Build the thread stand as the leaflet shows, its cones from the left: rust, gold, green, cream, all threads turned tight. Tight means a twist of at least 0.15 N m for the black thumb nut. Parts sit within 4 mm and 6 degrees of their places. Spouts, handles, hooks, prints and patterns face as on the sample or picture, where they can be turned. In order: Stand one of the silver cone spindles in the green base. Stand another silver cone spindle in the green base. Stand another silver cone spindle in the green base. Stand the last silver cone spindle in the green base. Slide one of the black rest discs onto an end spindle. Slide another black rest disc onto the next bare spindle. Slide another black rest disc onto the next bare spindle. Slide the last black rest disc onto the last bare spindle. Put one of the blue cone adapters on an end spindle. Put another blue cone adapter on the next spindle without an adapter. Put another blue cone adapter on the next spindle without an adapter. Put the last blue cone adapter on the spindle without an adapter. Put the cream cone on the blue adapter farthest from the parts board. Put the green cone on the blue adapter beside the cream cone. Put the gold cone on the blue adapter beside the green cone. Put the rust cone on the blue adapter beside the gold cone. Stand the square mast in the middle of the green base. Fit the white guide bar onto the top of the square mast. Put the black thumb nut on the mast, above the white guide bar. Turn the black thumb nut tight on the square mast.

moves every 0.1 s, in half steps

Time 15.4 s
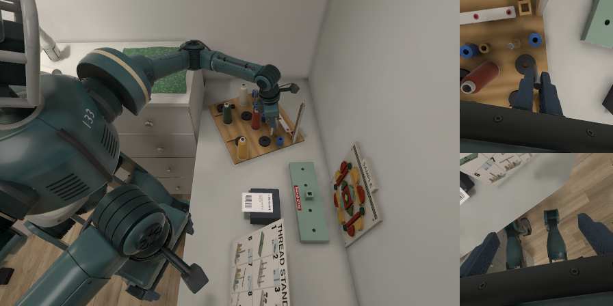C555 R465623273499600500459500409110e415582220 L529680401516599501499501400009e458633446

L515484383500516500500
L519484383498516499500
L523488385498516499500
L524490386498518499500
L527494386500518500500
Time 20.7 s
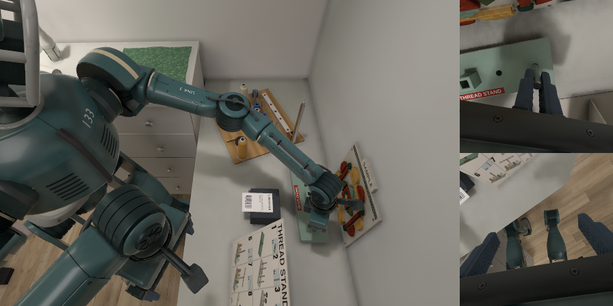C555 R465623273499600500459500409110e415582220 L557694314515599494460500409009e493622366

L500512500
L500512500
L500510500
L498512499
L500512500
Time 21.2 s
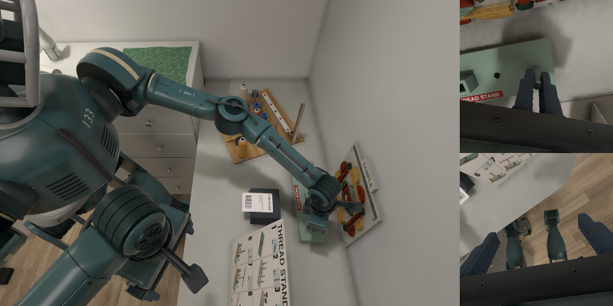C555 R465623273499600500459500409110e415582220 L557697314515599494460500409009e492623365

L500512500
L500512500
L500510500
hold
hold
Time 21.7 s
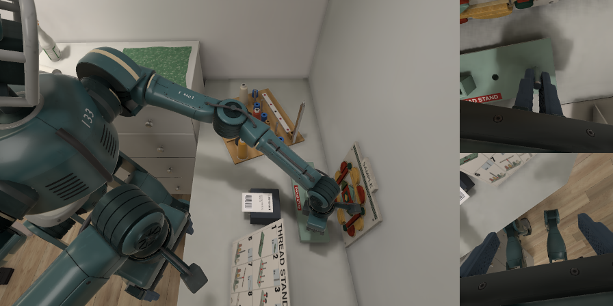C555 R465623273499600500459500409110e415582220 L557699314515599494459500409009e492625363

L499504502500500500513
L499500502
hold
L500494500
L500478500
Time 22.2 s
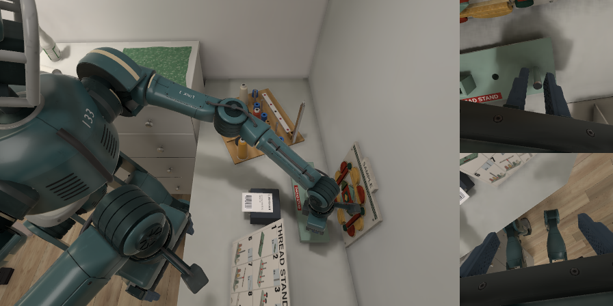C555 R465623273499600500459500409110e415582220 L556699314515599494459500409022e492624364

L502462501
L500450504
L495448516
L491450541
L485458568e515466598
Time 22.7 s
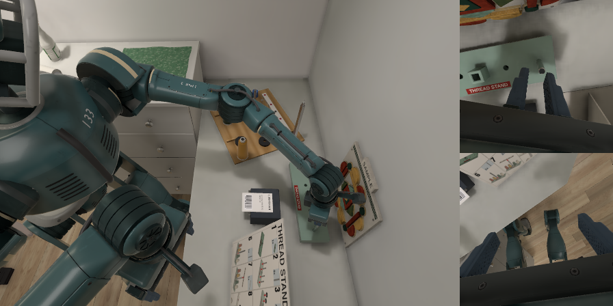C555 R465623273499600500459500409110e415582220 L556687318516599494459501409022e496618375

L478466590e508466615
L475472599500500500506
L474478606
L474482608
L474484608
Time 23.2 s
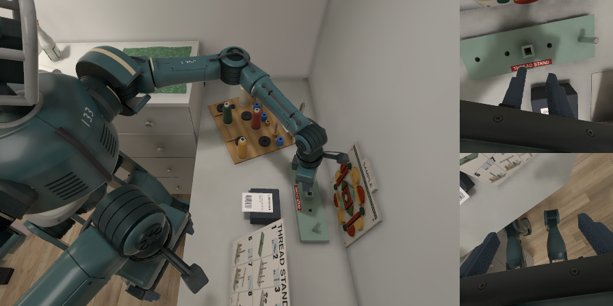C555 R465623273499600500459500409110e415581220 L549680344516599494460501409028e494612405

L474486606
L474488606
L474490608
L474492608
L472494607
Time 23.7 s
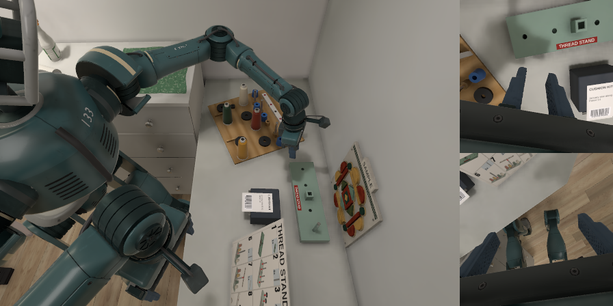C555 R465623273499600500459500409110e415581220 L542677372516599493460500409028e482610430

L472496607
L474496608
L474498608
L474500608
L472502607
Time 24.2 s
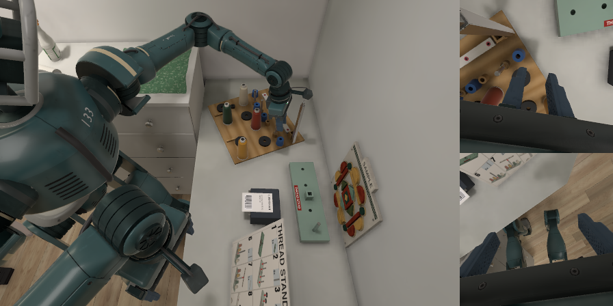C555 R465623273499600500459500409110e415581220 L535676401515599493460500409028e466608447

L474504608
L472506607e439500535
L475510607e442502530
L474514606e447500526
Re500498500 L475518604e453498520
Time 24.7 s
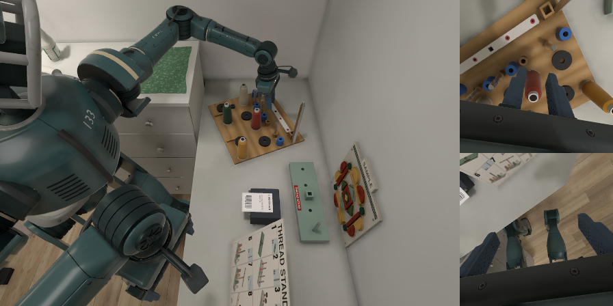C555 R465623273499600500458500409110e415582220 L528678429515599493460500409028e450607456

L477526596
L481530582
L483532562
L490526540
L496516519
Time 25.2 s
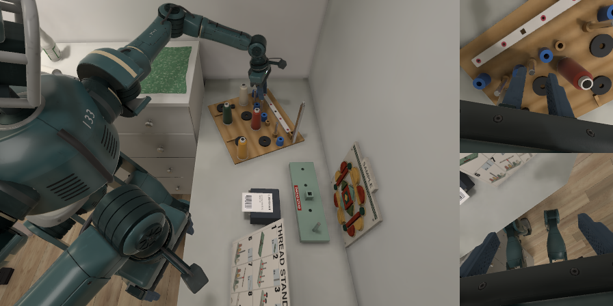C555 R465623273499600500459500409110e415582220 L523684449515599494460500409028e444607458

hold
hold
hold
L499512502
L499528502
L499542502
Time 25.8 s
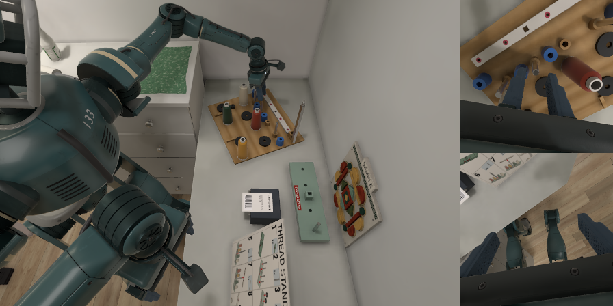C555 R465623273499600500459500409110e415582220 L523688450515599494460500408028e444607458

L500544500
L500540500
L500530500
L501522498
L500514500
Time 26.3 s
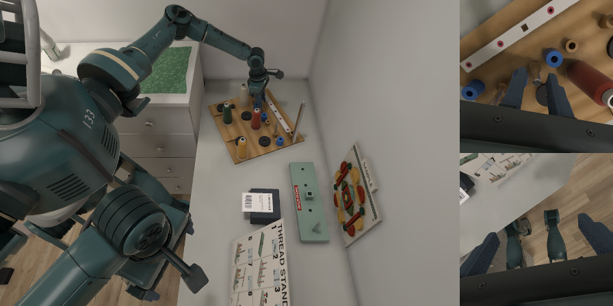C555 R465623273499600500459500409110e415582220 L523697450515599494460500409028e448608456

hold
hold
L500500500500500500478
hold
hold
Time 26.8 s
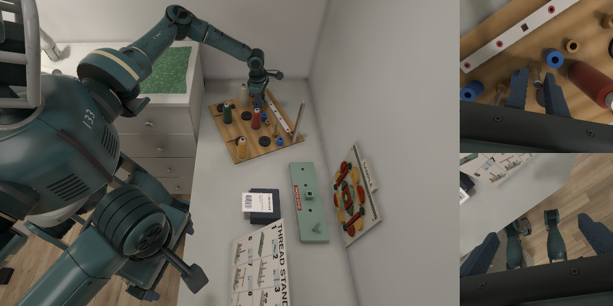C555 R465623273499600500459500409110e415582220 L523698450515599494460500409017e448608456

hold
hold
hold
L500498500
L500482500
L501460498
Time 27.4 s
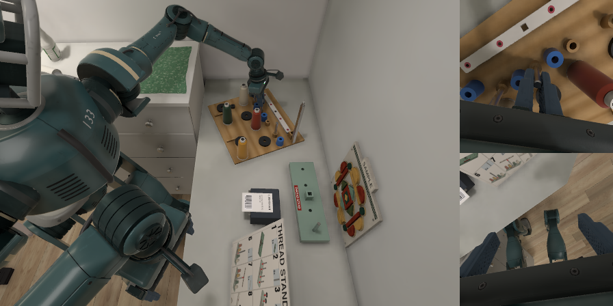C555 R465623273499600500459500409110e415582220 L523697450515599494460500409009e448608457

L503438490
L506424478
L515424453
L519430430500500500504
L526444411
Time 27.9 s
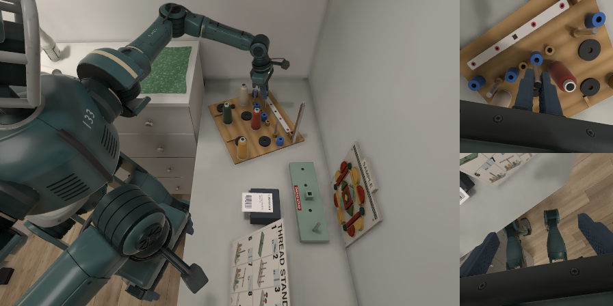C555 R465623273499600500458500409110e415582220 L526679440515599494460501408009e446607457

L529456403
L529466398
L527474397
L529480394
L531484395e565500462
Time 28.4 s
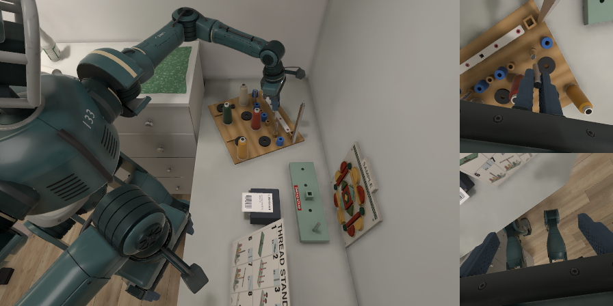C555 R465623273499600500459500409110e415582220 L533670414515599494460501408009e459608451

Re500496500 L531486395e566494456
L531490395
L529494394
L529500394
L529502394
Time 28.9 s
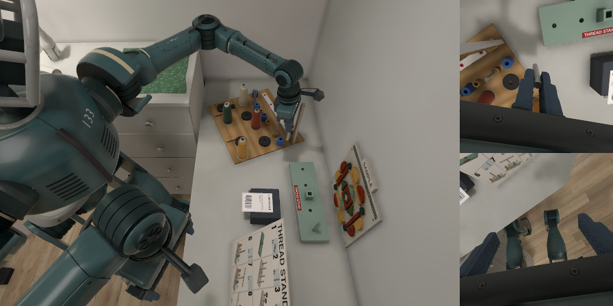C555 R465623273499600500459500409110e414581220 L541668386515599494460500408009e476607437

L529506394
L529510394e558500420
L531514395e551500416
L530520397e548504410
L529528398
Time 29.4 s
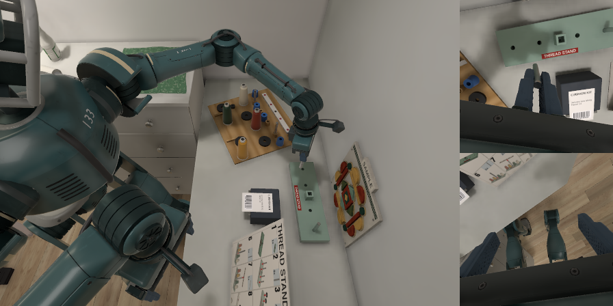C555 R465623273499600500458500409110e414582220 L549672358515599494460500408009e490608416

L528538400
L526546406
L523554420
L519556434
L513550456
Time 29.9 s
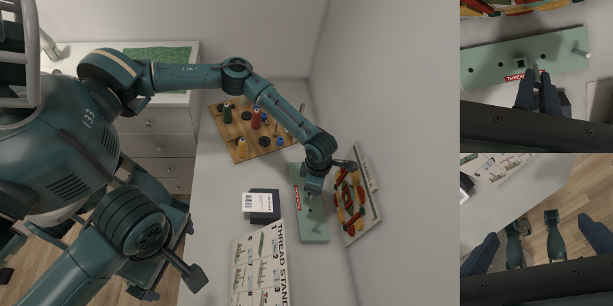C555 R465623273499600500459500409110e414582220 L555684335515599494460501408009e496615392

L508540475
L505522489
hold
hold
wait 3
L499504502
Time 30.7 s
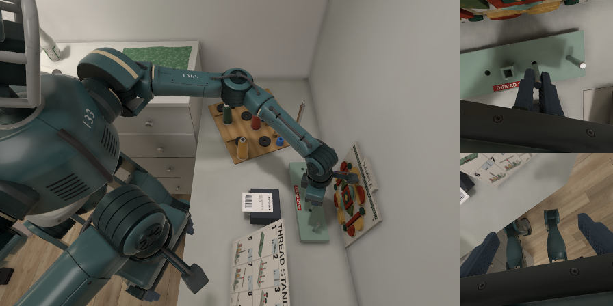C555 R465623273499600500459500409110e414582220 L557690331516599494460500409009e496618387

L501510503
L502514501502500501500
L500512500
L498512499
L499512502
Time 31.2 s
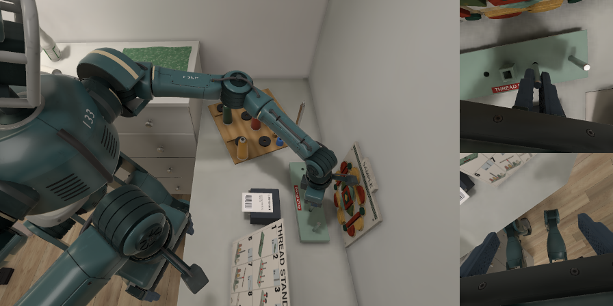C555 R465623273499600500458500409110e414582220 L556692332515599494460501409009e496620386

L500512500
L500512500
L500512500
L502512501
L502510501502500501500
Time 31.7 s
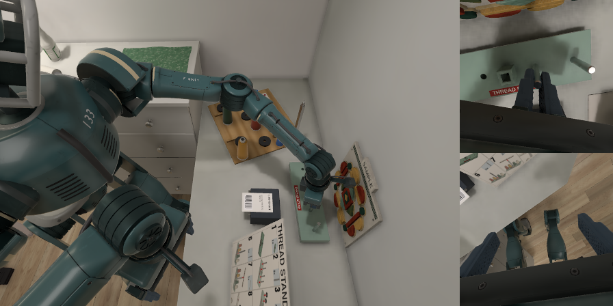C555 R465623273499600500458500409110e414582220 L556696332515599494459501409009e496622385

L502510501
L500512500
L499514502
L500514500
L502512501
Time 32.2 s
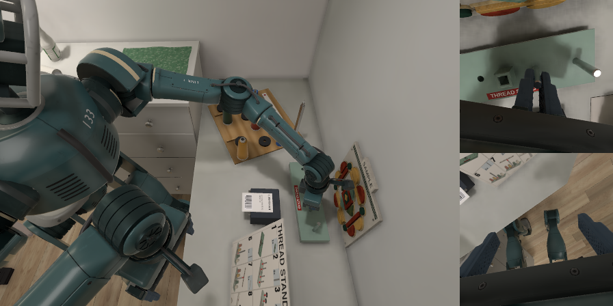C555 R465623273499600500459500409110e414582220 L556699332515599494459501409009e495623384

L502510501
hold
hold
L500502500500500500513
L500500500
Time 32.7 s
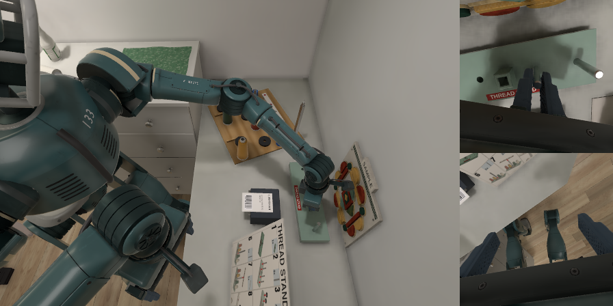C555 R465623273499600500459500409110e414582220 L556699332514599495459501409016e495624383

hold
L500494500
L500478500e503482507
L499462502e506470513
L497450505e507470519
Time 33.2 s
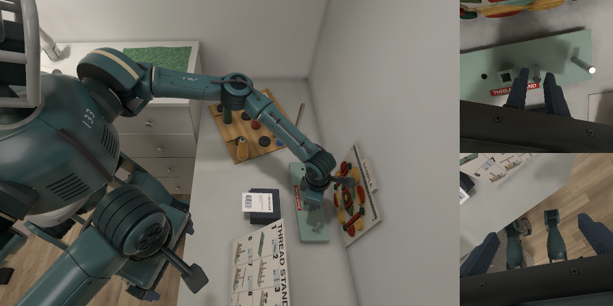C555 R465623273499600500458500409110e414582220 L556694332515599494459501409022e496620385

L490448513
L477450535
L463458562501500503500
L454466584
L449474593502500504506
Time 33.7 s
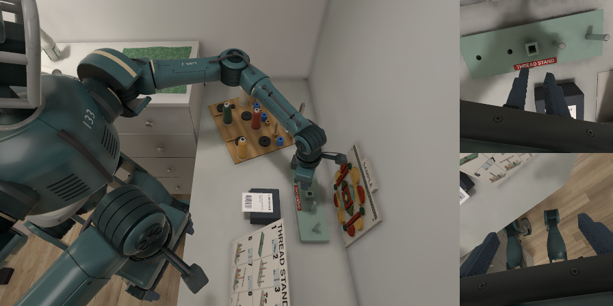C555 R465623273499600500459500409110e414582220 L548683346514599495460501409022e494614403

L450478598502500504500
L451480601501500505500e460480597
L454484603501500505500
L457488605
L459490606501500505500
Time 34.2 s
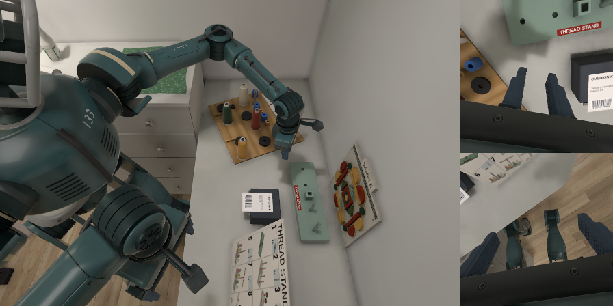C555 R465623273499600500459500409110e414582220 L536678373511599496460501409028e483610428

L461490607501500505500
L463492608503500507500
L465494608
L467494609502500504500
L470496608502500504500
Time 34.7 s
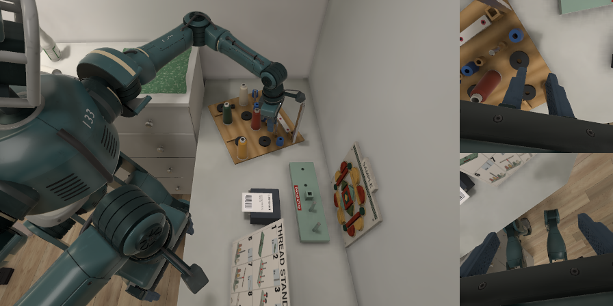C555 R465623273499600500459500409110e414582220 L526676401507600498460501409028e466608446

L471498609501500505500
L473500610501500505500
L477502612502500504500
L479504611502500504500
L484506612502500504500
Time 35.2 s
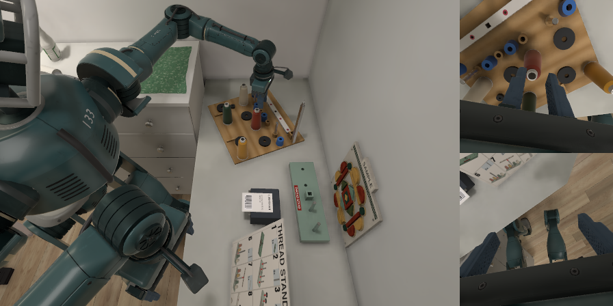C555 R465623273499600500459500409110e414582220 L520676430503600499459500409028e450607456

L487510611502500504500
Re500500500 L488514609502500504500e476504509
L490518609502500504500e484506507
L494524599
L496530588
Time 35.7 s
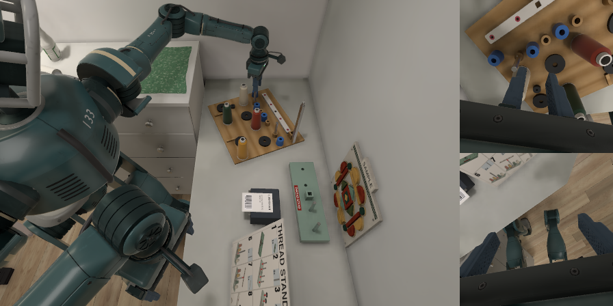C555 R465623273499600500459500409110e414582220 L517681458500600500459500409028e445607458

L498530564502500501500
L497526543
L498516520
hold
hold
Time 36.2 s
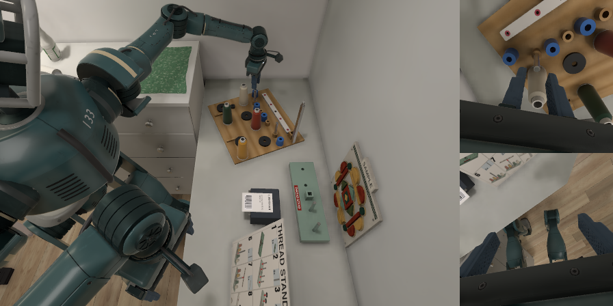C555 R465623273499600500458500409110e414582220 L517685466499600501459501409028e446607457

hold
L501512498
L501528498
L501542498
L500546500
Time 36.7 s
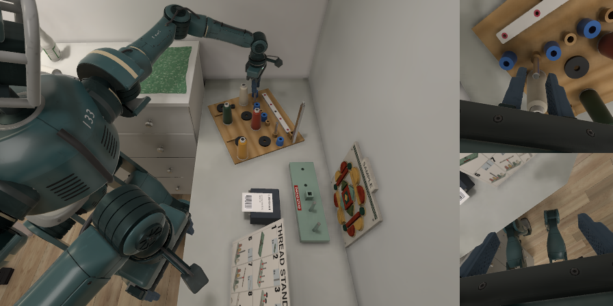C555 R465623273499600500459500409110e414582220 L517691466499600501459501409028e448608457

L500540500
L500530500
L498522499
L500514500
hold
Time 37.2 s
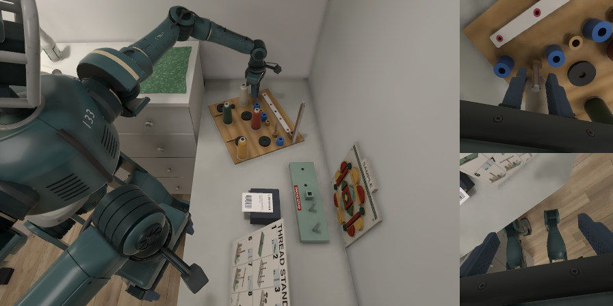C555 R465623273499600500459500409110e414582220 L517698466499600501459501409028e451608455

L500502500
hold
L500500500500500500478
L500500500
hold
hold
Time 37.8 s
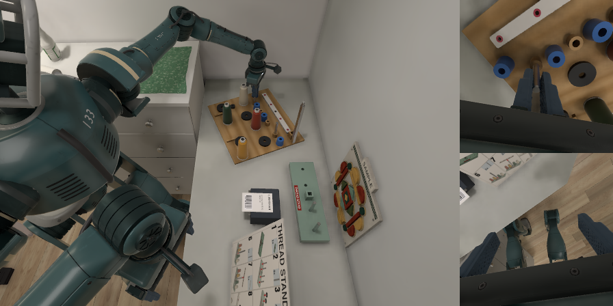C555 R465623273499600500459500409110e414582220 L517698466499600501459501409010e451608455

hold
hold
L500490500
L500470500
L503446495
L506424483
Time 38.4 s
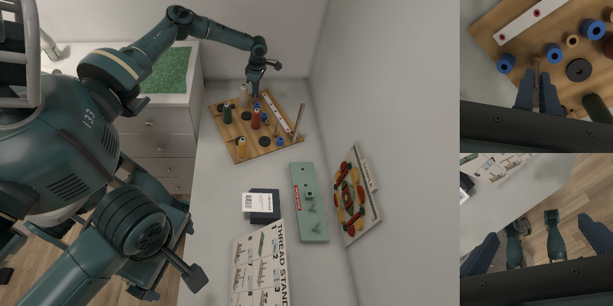C555 R465623273499600500459500409110e414582220 L517692466499600501459501409009e449608456

L515418460
L522424436
L531438414
L536450402
L538462399
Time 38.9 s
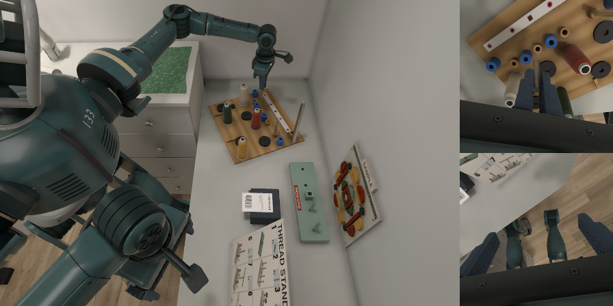C555 R465623273499600500458500409110e414582220 L524674448499600501459501409009e450607456

L538472395
L539478393
L539482393
Re500500500 L540488391e563496458
L539494390
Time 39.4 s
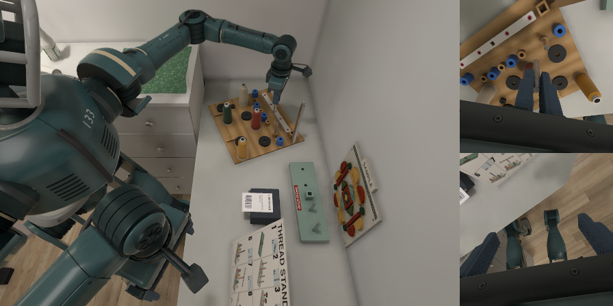C555 R465623273499600500459500409110e414582220 L534669420499600501459501409009e465608447

L539494393
L537502392
L539506393
L537512392
L539516393
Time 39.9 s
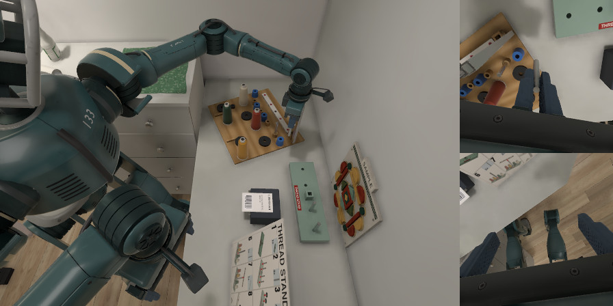C555 R465623273499600500459500409110e414582220 L544669391499600501459501409009e481608431

L538522395e552506417
L537532396e550508409
L536540398
L533550410
L528560423
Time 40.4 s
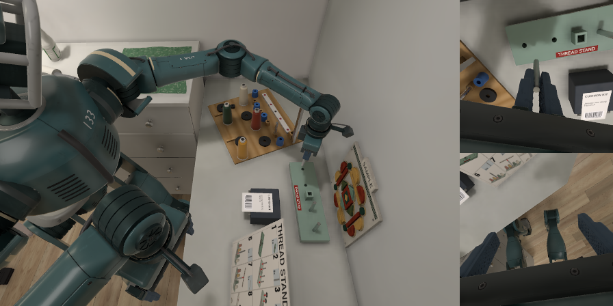C555 R465623273499600500458500409110e414582220 L554679364499600501459501409009e494612407

L521560442
L513550463
L508532484
L504514493
hold
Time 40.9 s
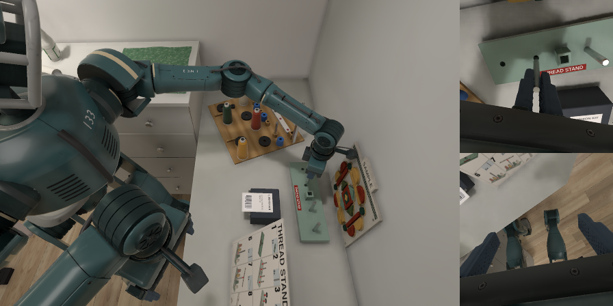C555 R465623273499600500459500409110e414582220 L557690355500600501459501409009e496618395

hold
L499500502
L499502502
L499508502
L499512502
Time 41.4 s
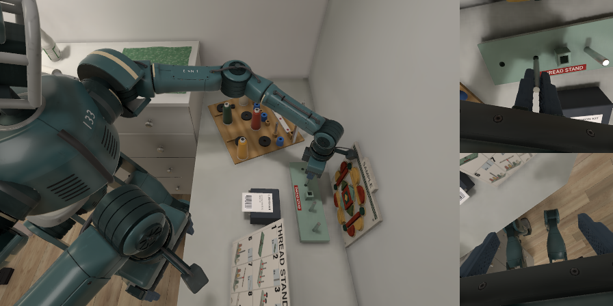C555 R465623273499600500459500409110e414582220 L557690355500600501459501409009e495618395

L502512501
L502510501
L500510500
L500512500
L500512500
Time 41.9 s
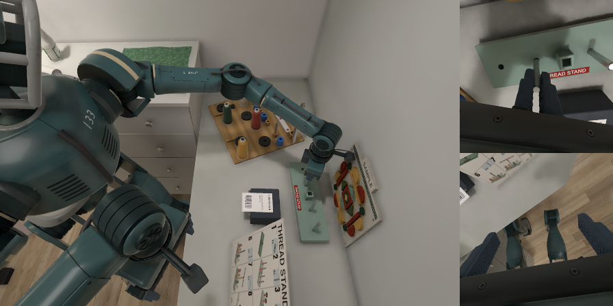C555 R465623273499600500459500409110e414582220 L557693356500600501459501409009e495620394

L500512500
L500512500
L500512500
L500512500501500498500
L500512500
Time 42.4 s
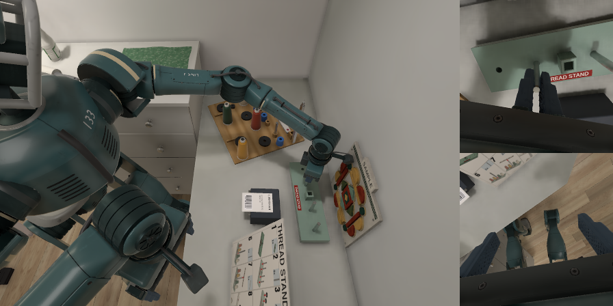C555 R465623273499600500458500409110e414582220 L557697356500600501459501409009e495621394

L499512502
L499512502
L499512502
L500510500
L500506500
